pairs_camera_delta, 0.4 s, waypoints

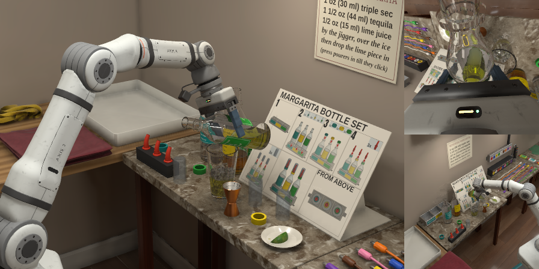R 73 0 1709, 37 92 14, -61 12 78, 77. Base. Camera 865, 0 -92 -38

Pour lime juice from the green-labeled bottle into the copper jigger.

position x=-38 y=-36 z=+41 rotation rx=-7.5 ry=-22.8 rz=-13.4 grip=-10
